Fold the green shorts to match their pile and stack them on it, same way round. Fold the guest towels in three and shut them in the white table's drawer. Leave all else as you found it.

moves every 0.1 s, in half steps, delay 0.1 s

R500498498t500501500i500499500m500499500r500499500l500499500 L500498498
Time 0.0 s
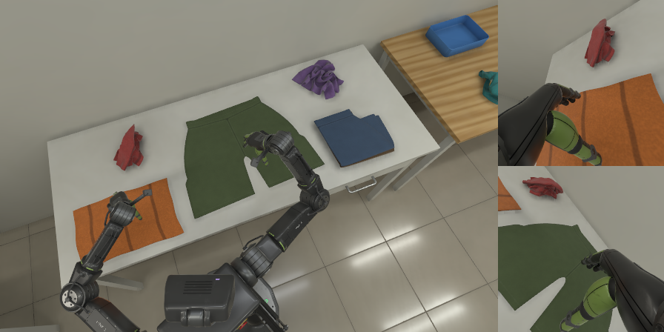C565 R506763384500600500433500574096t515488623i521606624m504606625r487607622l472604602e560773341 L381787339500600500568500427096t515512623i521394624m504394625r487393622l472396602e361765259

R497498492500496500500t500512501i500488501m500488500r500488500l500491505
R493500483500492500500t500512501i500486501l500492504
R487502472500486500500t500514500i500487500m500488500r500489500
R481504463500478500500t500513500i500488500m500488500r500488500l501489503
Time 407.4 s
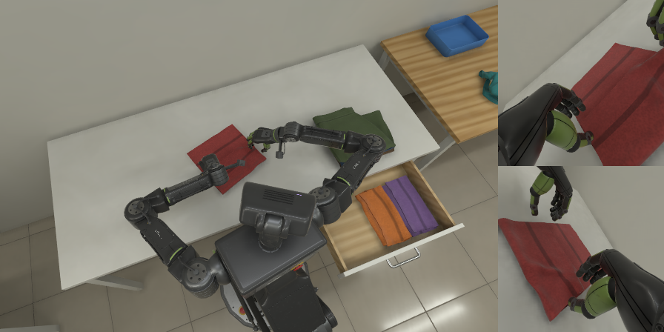C565 R508798410484599506407483533038t515521625i521573626m504573625r487574621l473576610e611751380 L462800384495600506543508410037t515479625i521427625m504427625r487426622l472424609e407751321

R503522471499528492500 L532522455502502502500
R505524473499526492500 L530522456503504504500
R505524475499524494500 L529520460503504504500e514516508
R505518481501518496500 L522516467502502502500e511512506
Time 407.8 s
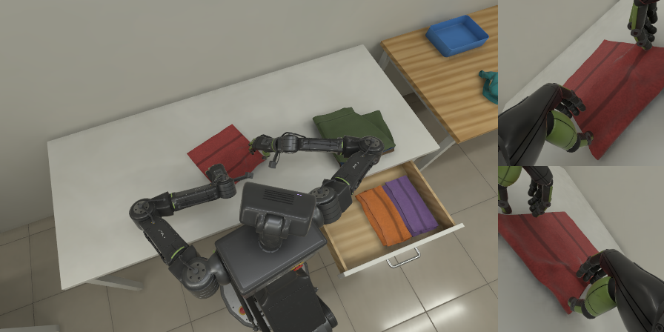C565 R509803405490599508415488552038t515521625i521573626m504573625r487574621l473576610e611754380 L469804375493599509540511409037t515479625i521427625m504427625r487426622l472424609e409756322

R503512485502512498500 L516510477e511508506
R502506491500506498500 L508506486
hold
hold
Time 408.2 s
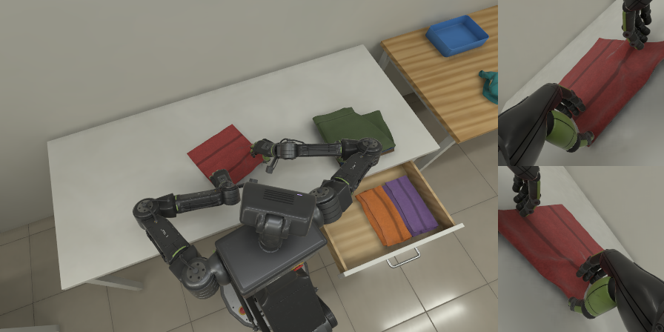C565 R510806403492599509420489558038t515521625i521573626m504573625r487574621l473576610e610756379 L472807372493599509540512409037t515479625i521427625m504427625r487426622l472424609e411758323

hold
R497502496 L500502498
R497506496 L500506498500500502500
R500512498 L501512496
R500514498502502500500 L501514494
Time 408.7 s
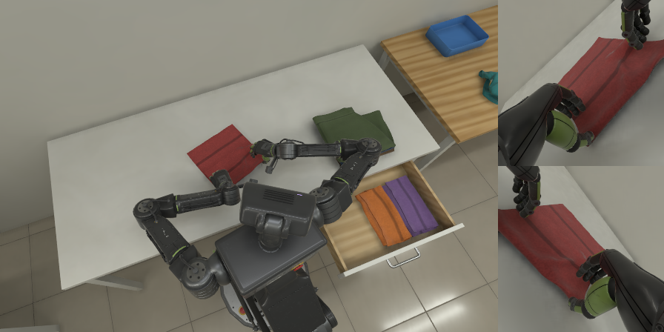C565 R510807403493599509419489558038t515521625i521573626m504573625r487574621l473576610e610756380 L472808372492599509540512409037t515479625i521427625m504427625r487426622l472424609e411758323

R498516498 L501516494
R498516498 L501516496
R498512498 L501514496
R498508498 L501508496
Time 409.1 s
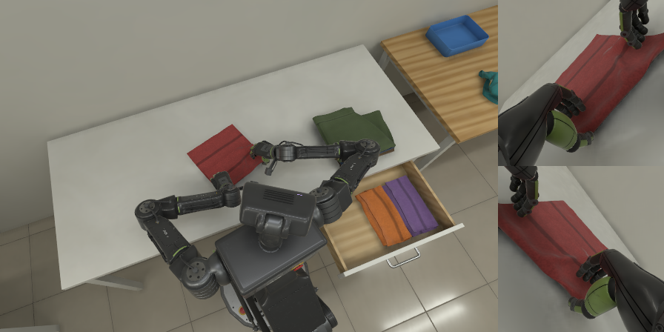C565 R510811403493599510420489559038t515521625i521573626m504573625r487574621l473576610e609758379 L472811371492599509540512409037t515479625i521427625m504427625r487426622l472424609e412761322

hold
L500500498
hold
hold
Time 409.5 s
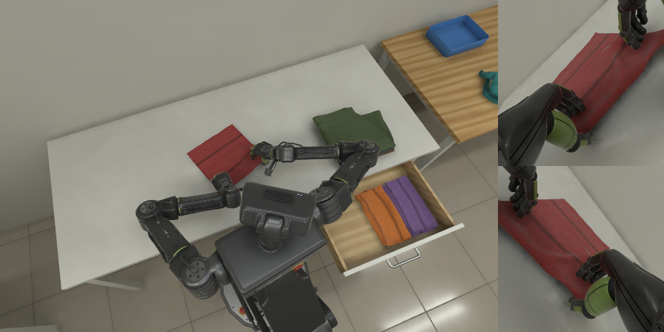C565 R509812403493599510420488559038t515521625i521573626m504573625r487574621l473576610e609759379 L472813371492599509540512409037t515479625i521427625m504427625r487426622l472424609e412761322

hold
R500500498 L500500498
R500502498 L500502498
R500504498 L500504498
R500504498 L500504498
R500504498 L500504498
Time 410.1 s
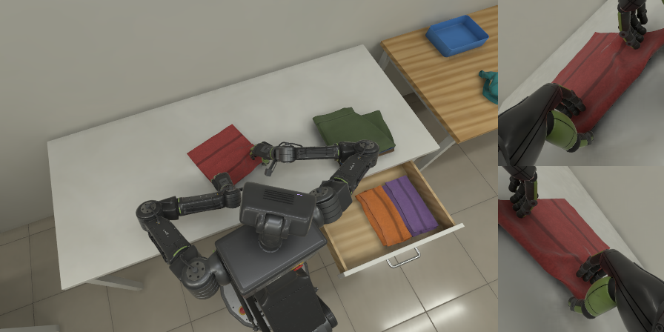C565 R509813403493599510420488559038t515521625i521573626m504573625r487574621l473576610e609759379 L472813371492599509540512409037t515479625i521427625m504427625r487426622l472424609e412762322

R498504498 L498504498
R498504498
R500504498 L498504498
hold
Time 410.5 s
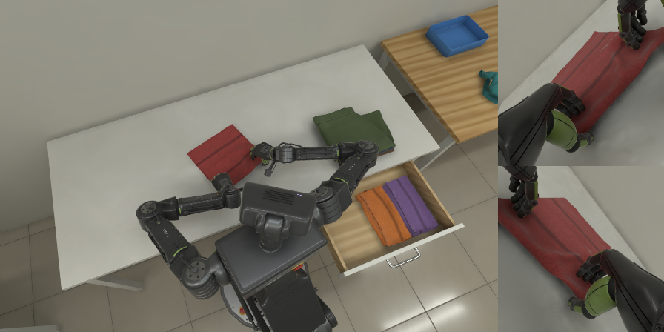C565 R509814403493599510420488559037t515521625i521573626m504573625r487574621l473576610e609760379 L472814371492599509540512409037t515479625i521427625m504427625r487426622l472424609e412762322

R500504498500500500500 Lm500499500
Lt500500499
Li500499500
Rm501500501
Rt499500500 Lt501500500
hold
Ri500500499
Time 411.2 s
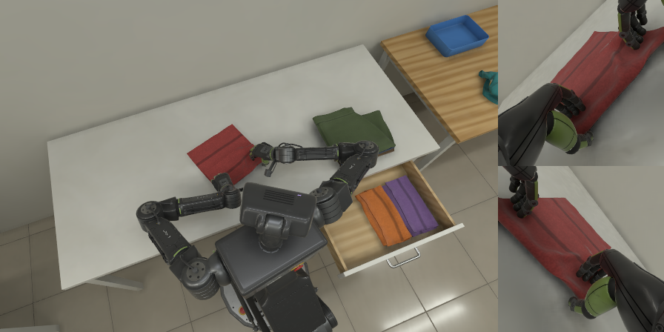C565 R509814403492599510420488559037t515521624i521573626m505573626r487574621l473576610e609760379 L472814371492599509540512409038t515480624i521427625m504427625r487426622l472424609e412762322

Rt500501500i500499500m500499500r500495500l500496500 Lt500501500r500504500l501504500
R498504500t500507499i500496499m500497499r500493500l500493500 L498502500502500502500t501491499i500505500m500502500r500506500l501506500
R496504503t501516497i500491499m500495499 Lt502479496i500511498m500506499
R496504503t503528492i499485497m500492498r500497500 L496502503502500502500t503467489i499517495m500509497
R496502501502500502500t504536484i499479494m500489497r500497500l500497500 L496502503502500502500t504465484i499521493m501512496r500504500l500504500
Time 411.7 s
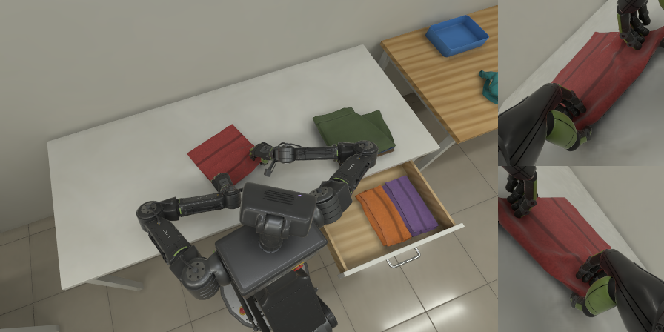C565 R509814404492599510420488559021t516532623i521567624m505569625r487567621l473569610e608760379 L472815371491599511540513409018t516465622i521434624m504431624r487432622l473430609e412763322

R496500499t503528486i499481494m500489497r500496500l500496500 L498500502503500504500t503477488i499516494m501511497r500505500l500505500
R496502499502500502500t502520490m500490497r500495500l500495500 L498500502505500503500t503481490i500516495r500505500l500505500
R496502501503500504500t502520490i500483494r500496500l500495500 L498502502505500503500t503479490i500518495m500508499r500504500l500504500
R496502501505500503500t502521489i500481493m500491497r500496500l500496500 L496502503505500503500t503479489m500508498r500503500l500504500
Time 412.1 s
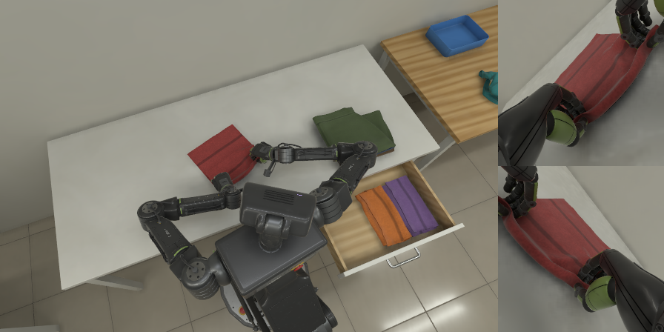C565 R508814404491599512420486558002t517545619i520562624m504562623r487562621l472564610e608761379 L471815373489598513539517410002t517455619i521438623m505439623r488438622l473435609e413763322

R496502501505500503500m500491497r500497500l500497500 L496502503505500505500t502477488i499520493m500509498r500504500l500504500
R494502501505500503500t502522488i499479492m500490497r500497500l500497500 L496502503505500505500t502476487i498521492m500510497r500504500l500504500
R496502501507500505500t502524487i500478492 L496504503507500505500t503474486i498521492r500504500l500503500
R496502499507500507500t503525486i500477491m501490496r500498500l500498500 L496504503509500506500i499522491m500510496l500503500
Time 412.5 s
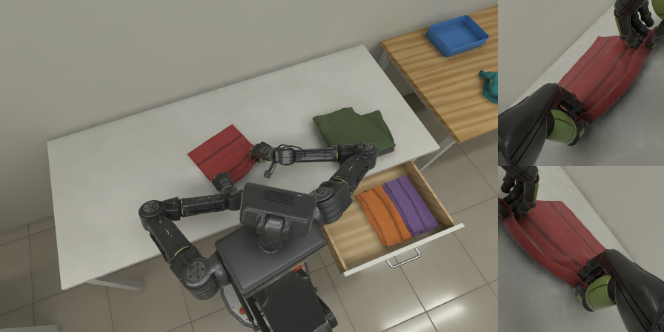C565 R507814405488598515421481558001t517545619i520562625m503560624r487558621l472560610e608762379 L471815374486597517539521410001t516456620i519438625m504441624r487442622l473440609e414763323

R496504499507500507500m501490496 L498502500510500508500t504473485i501523491r500502500
R496502499509500506500t502526485i498476490m501489495r500498500l500498500 L498502500510500510500i500524491m501511496r500502500l500502500
Rm501489496 Lt503473484
Ri499475490 L498502500502500502500t502472484i497525490r500502500l500502500
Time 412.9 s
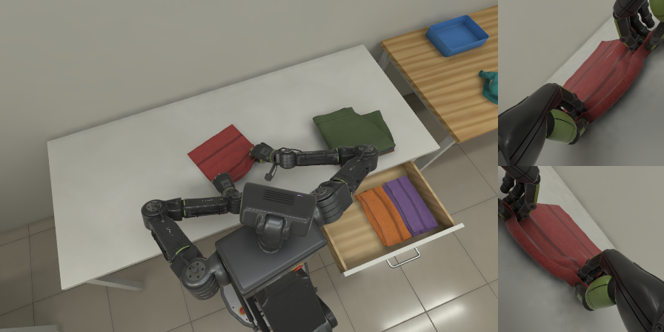C565 R506814405483596522422474556000t518546619i522563625m504560624r487556621l472558610e609763377 L471815374480595524537530412000t517455620i520438626m504442624r487445622l472443609e415764324

R498504498r500499500 Li501526489m501511495
R498504498500500500500t502527485m500488495l500499500 Lt504471483r500502500
Ri498474489r500499500 L498504498m501512495l500501500
Rt502527484r500499500
Rt502528484r500498500l500499500 L498502498
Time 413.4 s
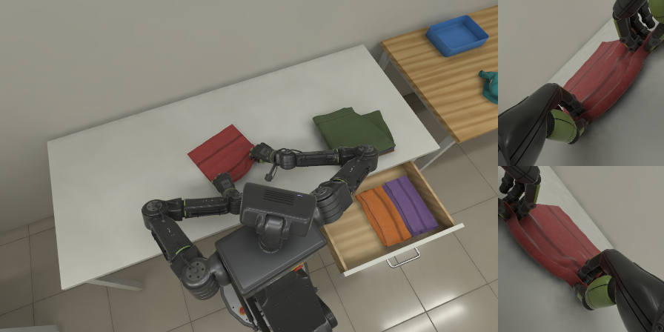C565 R506814405482596522422473556000t518546620i521562626m504559625r487555621l472556610e610763377 L471815374480595525537531412000t517455620i520438626m504442625r487447622l472445609e415764324

Li500527489
Ri498473489m501488495
Lt503470482r500501500l500501500
Rt502528483m501487494l500499500 Li500527488m500513494
Ri497472488r500499500
Rm501487494 Lr500501499
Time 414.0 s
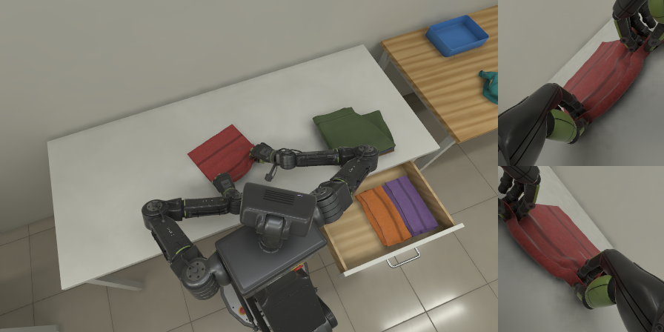C565 R506814406482596522422473556000t519546620i522562626m504559625r487553621l472555610e610763377 L471815374480595525537531412000t518455621i521439626m504443625r487448622l472446609e415764324

Lt503469482
Rr500499500l500499500 Lr500501500l500501500
R498498500t501529482 L498498500
R496492501 L496492503498500498500i498528488
R492482503498500498500 L493482507497500496500
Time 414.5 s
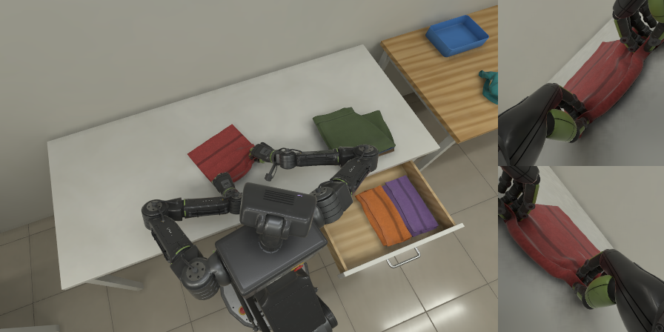C565 R506814406483596522422473556000t520546621i523562626m504559625r487552622l472554610e610763377 L470814375480595525537531412000t519454621i522438626m503443625r487449622l472447609e415764324

R491472506m501487494 L491472508495500497500m502512494r500501500
R489466508498500498500 L491468508495500497500t503469481
R489464508t501530482 L492466510495500495500i499529487
R488464510498500498500 L490466512495500495500
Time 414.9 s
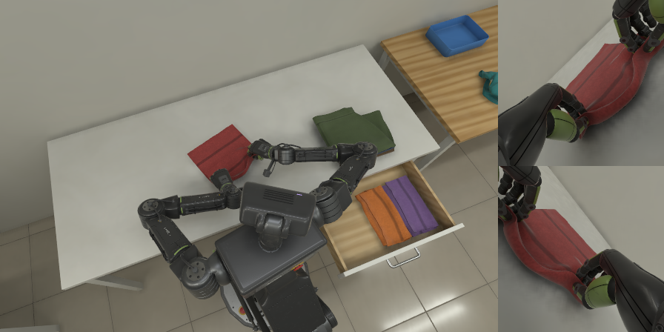C565 R504809407484597520421475557000t520546621i523562627m505558625r487552622l472554610e608762379 L469809377482596521538527411000t518454621i520438627m504444625r487450622l472447609e413761324

R486466513497500496500i496472488m500487494 L488466512
R486468515497502496500r500499500 L486468515497500496500m500513494e490474500
R486468515495500497500 L484468515495500495500e490470500
R484468515495500497500 L484468515495500495500
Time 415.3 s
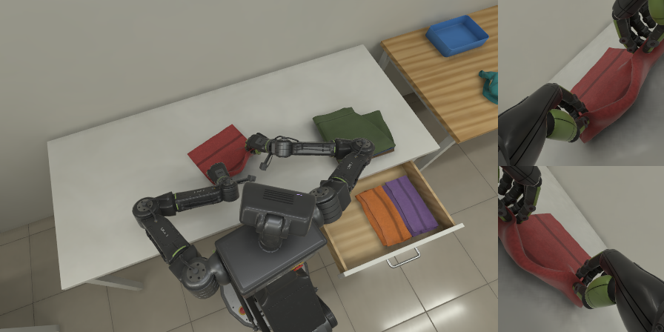C565 R502802410486597518421478558000t520546621i523562627m504558626r487551622l472554610e605760382 L467803380485597518538523410000t520454621i523438627m503445625r487450622l472447609e411757323

R485468517497500496500 L484470515495500497500l500501500
R483470517497500496500 L485470517495500497500r500501500
R483470517495500495500 L483470517495500497500t501468481
R483470517495500495500 L483470517495500495500
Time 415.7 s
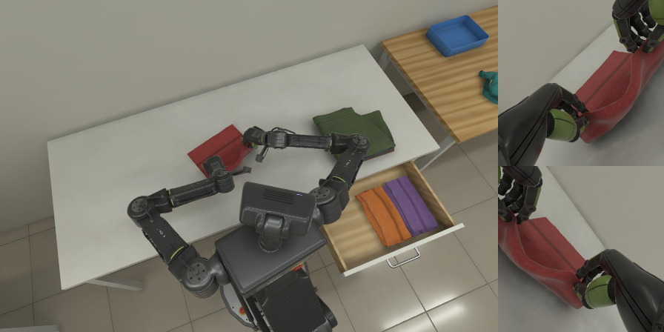C565 R498796414488598514420482558000t520545621i523562627m504558626r487551622l472554610e601759385 L464797384488598514539518410000t520454621i523438627m503446625r487450622l472448609e409752323

R483470517495500497500 L483470517i496529487
R483472519495500497500 L483472517497500496500t501468480i496530487
R483472519495500495500l500499500 L483474517495500495500m502511495l500501500
R481472520 L481472518495500495500
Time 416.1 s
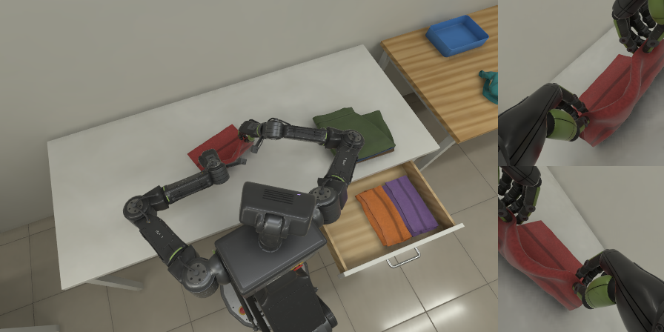C565 R495790419491599510420487558000t520545621i523562627m504558626r487551622l472554610e595757389 L460791388491599511539514409000t520454622i523438627m503446625r487451622l472448609e407748322

R481472518497500496500 L481472518495500497500r500501500
R481474518495502495500i496472488 L483472519495500497500m501511494
R483472519495502495500 L483474519495500495500
R483474519495500497500m501487494 L483474517497500494500m502511494
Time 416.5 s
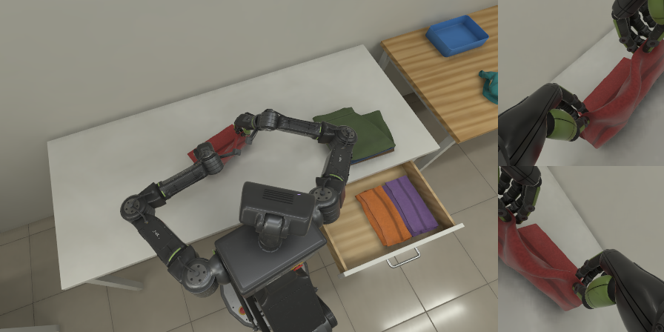C565 R491785423495600507420492559000t520545621i523562627m504558626r487551622l472553610e589756393 L457785392494600507540509409000t520454622i523438627m503447625r487451622l472449609e406745322

R485476517497500496500t501531481 L484478515497500496500e498482500
R488482510497500496500 L488482510498500498500
R491486506 L491486508498500498500t501467479
R494492503
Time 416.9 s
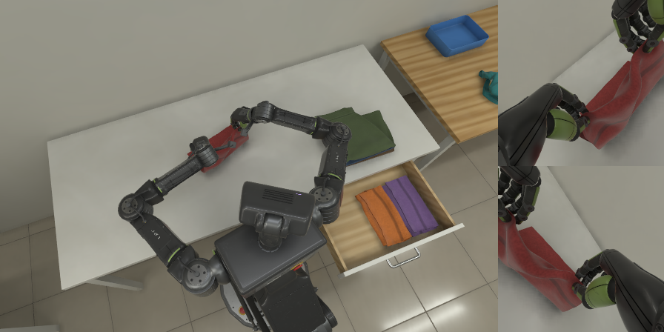C565 R489781426497600504420496559000t520545621i524561627m505558626r487551622l472553610e583754395 L454782396496600504540505408000t520454622i523438627m505447625r487451622l472449609e406742322

L498494498
Ri496472487
hold
Rm500487494
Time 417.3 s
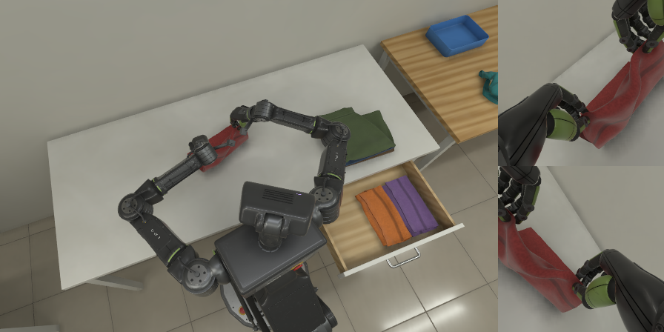C565 R488780427497600504420495559000t519545621i521562627m505557625r487551622l472553610e582754396 L453781396497600504540505408000t520454622i523438627m505447625r487451622l472449609e406741322

hold
hold
hold
hold
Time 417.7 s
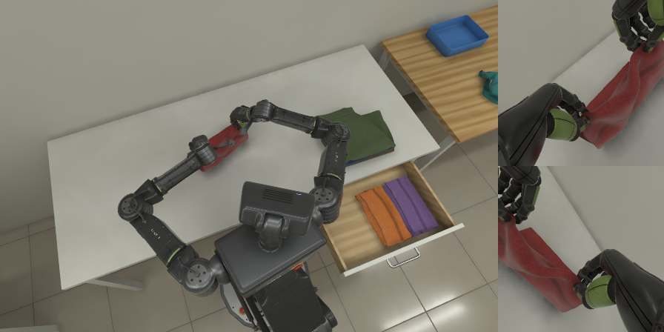C565 R488780427497600504420495559000t519545621i520562627m504557625r487551622l472553610e582754396 L453781396497600504540505408000t520454622i523438627m505447625r487451622l472449609e406741322

hold
hold
hold
hold
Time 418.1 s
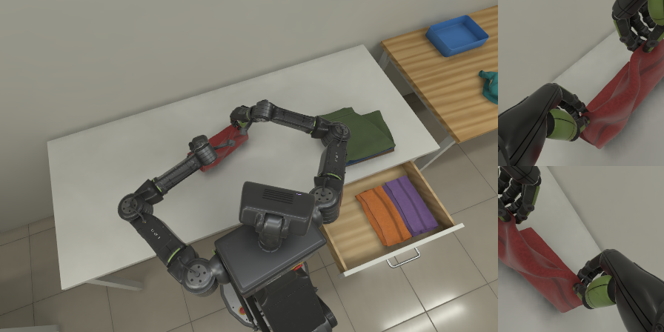C565 R488780427497600504420495559000t519545621i520562627m504557625r487551622l472553610e582754396 L453781396497600504540505408000t520454622i523438627m505447625r487451622l472449609e406741322

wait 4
R498502498 L498504500
R496506501498500498500 L496508503498500498500
R494512503495500497500 L494514503495500497500
R493516505495500495500 L491518506495498495500
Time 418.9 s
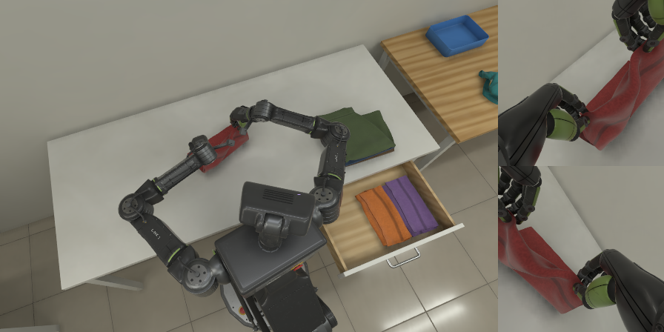C565 R488782427498600503419497559000t519545621i520562627m504557625r487551622l472553610e582754396 L453782397497600503540504408000t520454622i523438627m505447625r487451622l472449609e406742322

R492520510495500495500 L490520510495498495500
R488520510495500495500 L488520512495500495500
R488520510495500495500 L488520512495500495500
R486518513495500495500 L486518513495500495500
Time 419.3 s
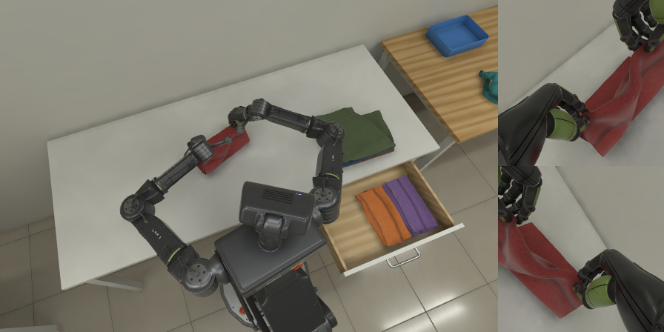C565 R486786430501600498419502559000t519545621i520562627m504557625r487551622l472553610e578755397 L451787399501600498541498409000t520454622i523438627m505447625r487451622l472449609e406744322

R484516515495500495500 L486516515495500495500
R485516517495500495500 L485514517495500495500
R485516517495500497500 L485516517495500495500
R483514517495500497500t502532481 L484516515495500495500
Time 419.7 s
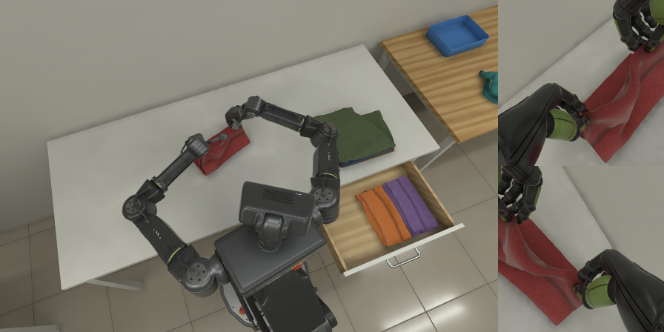C565 R483791433505600494419508559000t519545621i520562627m504557625r487551622l472553610e572756398 L448791403505600494540493409000t520454622i523438627m505447625r487451622l472449609e407746323

R485514517495500495500 L483516515495500495500
R485514517495500495500i500471487e466496504 L483514517495500495500
R485516517495502495500r500499500e466494504 L485514517495500495500
R484516515495502495500 L485514517495500497500
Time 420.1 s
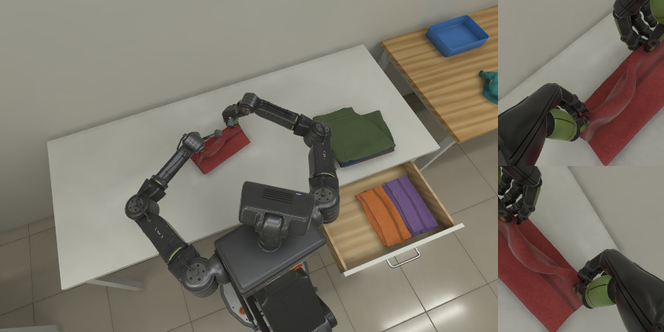C565 R480794437508599489420513558000t519545622i520562627m504557626r487551622l472553610e566756398 L445795407509599490540487409000t520454622i523439627m505447625r487451622l472449609e409748324

R484516515495500495500 L484516515495500497500
R485516517497500496500 L484516515495500495500
R485518517497500496500 L484518515495500495500
R484518515495500495500 L486518515495500495500
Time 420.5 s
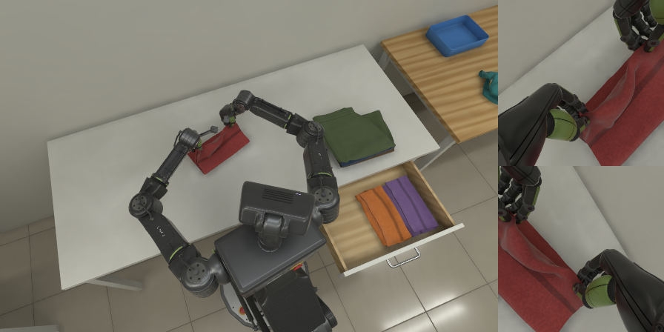C565 R477798441512598486420518558000t519545622i520562627m504557626r487550622l472553610e559756399 L442799411512598485539482410000t520455622i523439627m505447625r487451622l472449609e411749326

R486518515495500495500 L486518515495498497500
R486518515495500495500 L486518513495500497500
R488518512495500497500 L486518513495500497500
R488518510497500496500 L488518512495500495500
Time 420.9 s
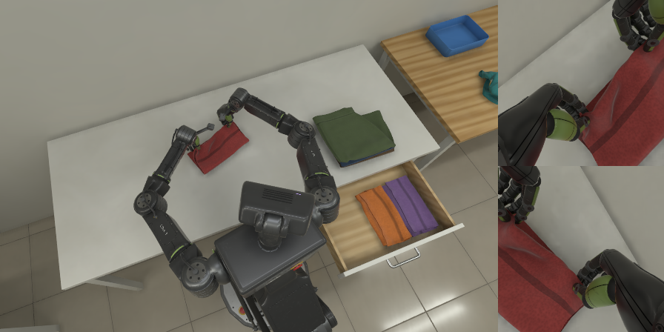C565 R474803445515597481421524556000t519545622i520562627m504557625r487550622l472553610e550756398 L439804414515597481539477411000t520455622i523439627m505447625r487451622l472449609e414751328

R490520512497502496500 L490520512495500495500
R490518510497502496500 L490518510
R493514507497500496500 L493514505498500498500
R496508503 L494508503498500498500
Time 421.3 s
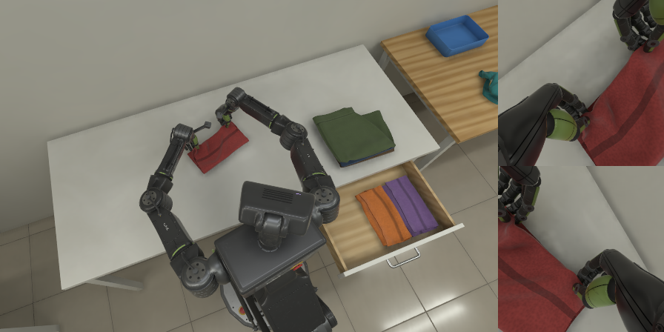C565 R472807447518596478422527556000t519545622i520562627m504557625r487550622l472553610e542756397 L437808417518596478538473412000t520455622i523439627m505447625r487451622l472449609e418753331

L498504500
hold
hold
R500498498
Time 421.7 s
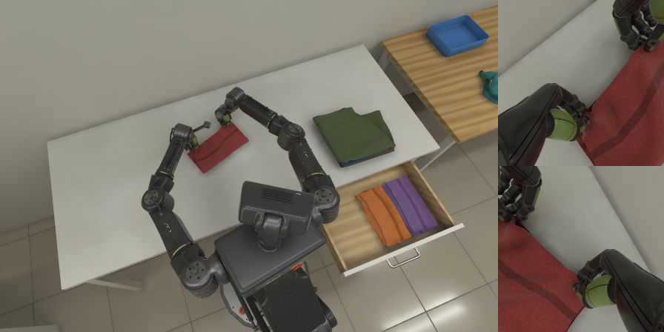C565 R471808448518596478422528556000t519545622i520562627m504557625r487550622l472553610e540755397 L436809418518596477538472412000t520455622i523439627m505447625r487451622l472449609e420753331

hold
hold
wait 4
Rt502530482i500473488m501489494r500501500 Lt500469482i496528488m500509495r500499500l500499500
R499500496502500502500t499515493i500484494m500496497r500506500l500505500 L500498498502500502500t498485492i497517493m500502497r500493500l499494501
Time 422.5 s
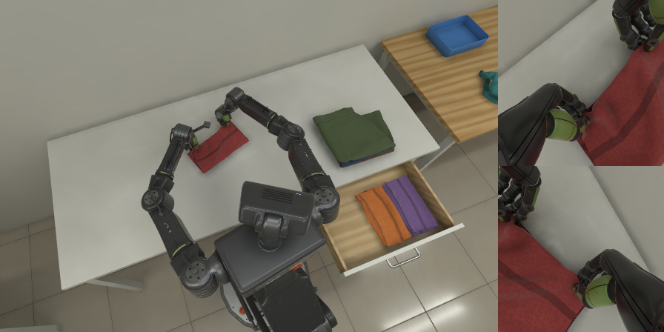C565 R471808448518596478422528556000t519545622i520562627m504557625r487550622l472553610e540755396 L436809418518596477538472412000t520455622i523439627m505447625r487451622l472449609e420753331

R500502498t497494501i501497498m500504499r500508500l500512500 L500500498505500503500t496507500i498503497m500492500r500487500l500489501e498496500
R500502498503500504500t496485503i501503499m500507500r500511500l500510500 L500500498505500503500t495516502i498497498m500489500r501490500l500487500
R499498496505500503500t496483503m500506500r500509500l500506499 L500498500504500501500t495517503i499496499m500490501r500491500
R499498496t497486502i501504500m500505500r500507500l500505499 L502500500502500502500t496513502r500494500l501494500
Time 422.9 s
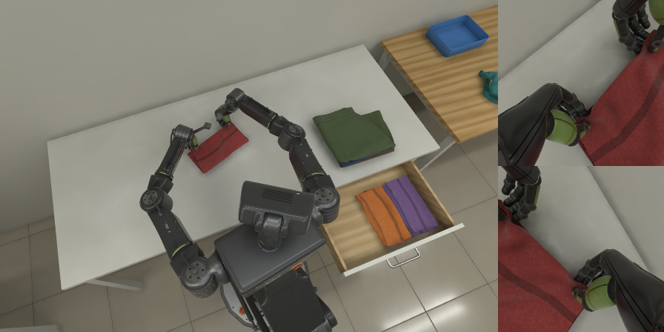C565 R471809448516596479421525556013t516535624i521562625m504563625r487560621l472563610e541756396 L436810418516597480538475411013t516465623i521438625m504438625r488440622l472437609e419752331

R500498498503500504500t499496500m500501500l500504500 L502498498503500504500t499504500m500498500l501497500
R500498498503500504500t500497500i500504500m500504500r500505500l500507500 L500498498505500503500t500504500i500495500m500496500r500494500l501494500
R500498498505502503500t500489500i500513500m500513500r500512500l500514500 L498498500505500503500t501511500i500487500m500488500r500489500l500487500
Rr500512500 L500498500504500501500r500488500l500488500
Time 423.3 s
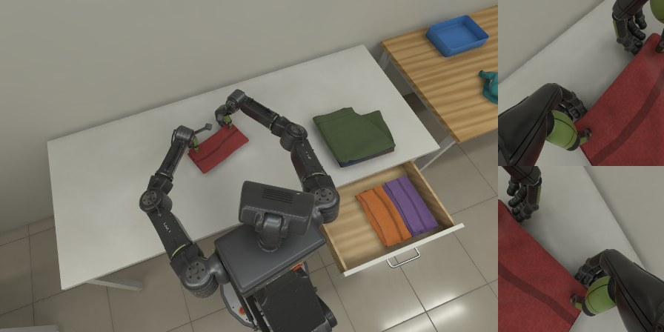C565 R471809448515597482421522557027t515526625i521567625m504568625r487568622l472570609e543757397 L436810418514597482539478410028t515475624i521432625m504432625r488432622l473430609e418753330

R500498498502500502500i500508500r500509500 L500496500504500501500
R500496498503500504500m500502500 L498498498503498504500t500503500r500496500
R498496498505500503500r500501500 L498498498503500504500m500499500
R500496498505500503500 L500496500505500503500
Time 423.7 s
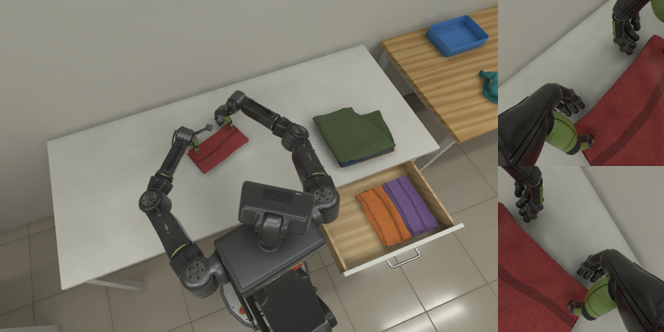C565 R470809449512598484421519558047t514516625i521578626m504578625r487579622l472580609e544758397 L436810419512598484540481410047t515484624i521422625m504422625r488422622l473420609e418753330

R498496498
R498496498503500504500 L500498500502500502500
R498496498505500503500 L498498502503500504500
R500498498 L500498502505500503500
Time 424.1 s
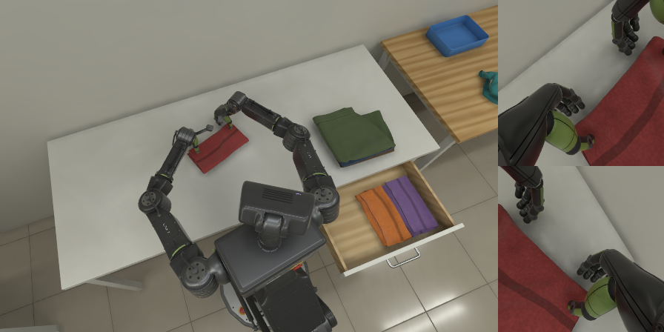C565 R469809449510599487420516558048t514515625i521578626m504578625r487579622l472580609e545758397 L435810420511599487540484410048t515485624i521422625m504422625r488421622l473420609e417753330

R500498498502500502500
hold
R499496496 L499496496
hold
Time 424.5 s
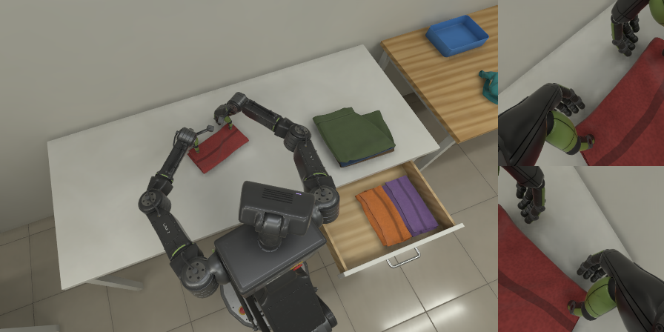C565 R469809449509599488420515558048t514515625i521578626m504578625r487579622l472580609e546759397 L435810420510599488540486409048t515485624i521422625m504422625r488421622l473420609e417753330

hold
R502498498 L502500498
R502500498
R503504495 L503504495
R503506495 L503506493
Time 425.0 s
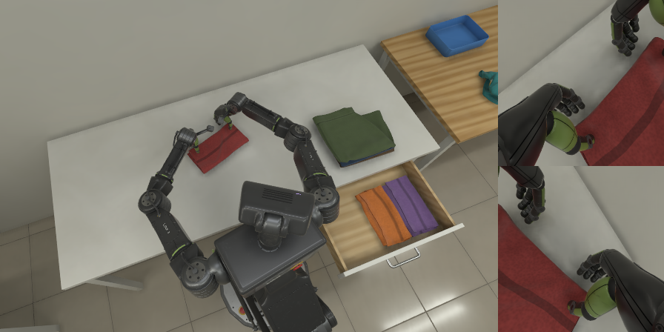C565 R469809449509599488420515558048t514515625i521578626m504578625r487579622l472580609e547759397 L435810420510599488540485409048t515485624i521422625m504422625r488421622l473420609e417753330

R505506495 L503506493
R503504495 L503504493
R503502495 L503504495
R501500494 L501502496
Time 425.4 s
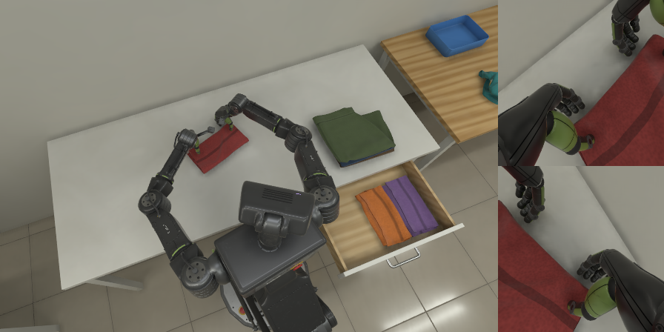C565 R470811449509599488420515559048t514515625i521578626m504578625r487579622l472580609e547760397 L436811419510599489540486409048t515485624i521422625m504422625r488421622l473420609e417754329

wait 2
L500498498
hold
R500498498
R502500498 L501500496
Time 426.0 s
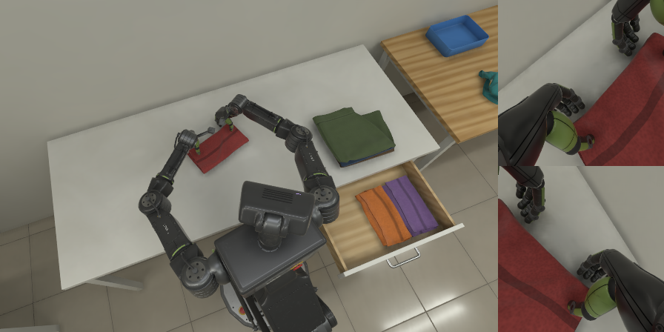C565 R470811448509599488420515559048t514515625i521578626m504578625r487579622l472580609e548760397 L436812419510599488540485410048t515485624i521422625m504422625r488421622l473420609e417755329

R501502496 L501502496
R501502496 L499504496
R501502496 L500504498
R502504498 L502504498
